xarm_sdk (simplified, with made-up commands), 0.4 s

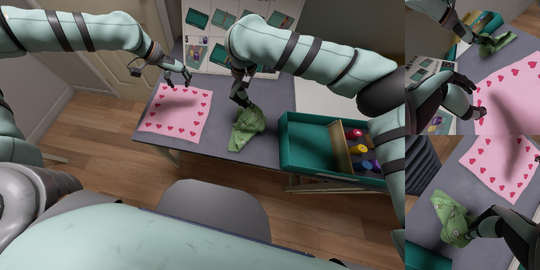R 463 -58 108, -18 -73 -66, 16 64 -75, 0, tips 12 35 106, 17 43 106, 3 40 106. L 509 201 111, 0 0 -100, -34 94 0, 39, tips 12 -14 104, 18 -65 105, 4 -65 105. Base. Head 13 54. Camera 170 18 489, 38 13 -91, 22 -97 -5
right.set_servo_cartesian([462.9, -58.2, 107.6, -131.6, 0.3, 166.1])
right.set_gripper_position(0)
right.move_thumb(11.9, 34.6, 105.6)
right.move_index(17.5, 43.0, 105.8)
right.move_middle(3.1, 39.8, 106.2)
left.set_servo_cartesian([509.2, 200.9, 111.1, 179.9, -0.2, -160.3])
left.set_gripper_position(412)
left.move_thumb(12.4, -13.6, 104.2)
left.move_index(18.2, -65.2, 105.4)
left.move_middle(3.7, -65.3, 105.0)
base.move(0.0, 0.0, 0.0)
head.move(13.0, 54.3)

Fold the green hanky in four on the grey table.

right.set_servo_cartesian([472.7, -48.9, 194.0, -140.0, 0.0, 162.7])
right.move_thumb(14.2, 52.6, 100.1)
right.move_index(16.4, 31.1, 100.8)
right.move_middle(3.8, 34.5, 103.4)
left.set_servo_cartesian([509.1, 200.9, 111.0, 179.9, -0.2, -160.3])
left.set_gripper_position(415)
left.move_thumb(12.5, -13.3, 104.2)
left.move_index(18.1, -65.3, 105.4)
base.move(-0.1, -0.1, 0.0)
